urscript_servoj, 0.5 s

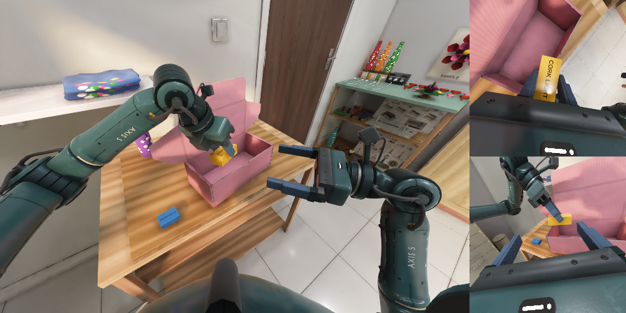R joints 6 17 12 142 -95 75 -25, 363 -113 228, 43 90 -7, 90 -44 -1, 110. L joints 75 23 -56 110 -111 95 47, 464 9 194, 34 -35 -87, -51 -85 14, 37. Torso joints 252. Base. Head -3 39. Camera 115 -4 452, 78 -4 -63, -5 -100 0
servoj([0.1130, 0.2964, 0.2139, 2.4728, -1.6581, 1.3124, -0.4408]) # right
rq_move(0) # right
servoj([1.3145, 0.4066, -0.9801, 1.9200, -1.9356, 1.6663, 0.8202]) # left
rq_move(168) # left
set_torso([0.252])
set_base([0.000, 0.000, 0.0000])
set_head([-0.0493, 0.6760])

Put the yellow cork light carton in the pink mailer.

servoj([0.1130, 0.2965, 0.2145, 2.4721, -1.6565, 1.3126, -0.4415]) # right
servoj([1.3798, 0.1532, -1.0463, 1.3997, -1.9687, 1.4476, 0.4018]) # left
rq_move(171) # left
